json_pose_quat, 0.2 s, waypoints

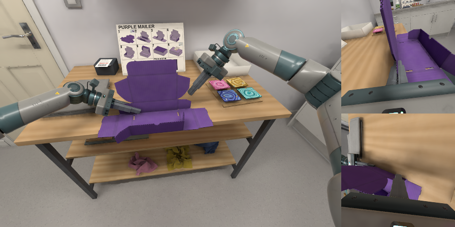R 685 -195 82, 0 58 -82, -1 -82 -58, 0. L 664 58 19, -2 -89 -45, -100 3 -1, 3. Base. Camera 138 -13 464, 73 -11 -67, -16 -99 0
{"right": {"position": [0.685, -0.195, 0.082], "rotation": [0.304, -0.953, 0.005, 0.000], "gripper": 0.000}, "left": {"position": [0.664, 0.058, 0.019], "rotation": [0.374, 0.593, -0.612, 0.367], "gripper": 0.003}, "base": [0.000, 0.000, 0.000]}

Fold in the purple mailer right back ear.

{"right": {"position": [0.680, -0.181, 0.042], "rotation": [0.299, -0.954, 0.004, -0.003]}, "left": {"position": [0.664, 0.058, 0.015], "rotation": [0.374, 0.594, -0.612, 0.365], "gripper": 0.000}}
